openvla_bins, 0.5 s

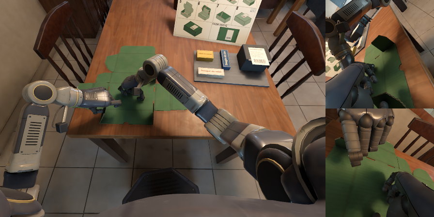R -139 -50 697, -2 57 82, -93 -31 20, 30, tips 16 16 107, 16 78 107, 6 44 74, -10 40 66, -21 39 60. L -220 1 616, 4 29 96, -96 27 -4, 27, tips 20 -19 106, 16 -78 107, 6 -44 74, -10 -40 66, -22 -39 60. Base. Head -9 60. Camera 1339, 0 -50 -87

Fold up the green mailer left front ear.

128 128 128 128 128 128 89 128 128 128 128 129 128 128 128 128 128 128 128 128 128 128 150 147 151 128 148 162 80 126 131 129 128 128 128 128 128 128 128 128 128 128 128 128 128 128 128 128 128
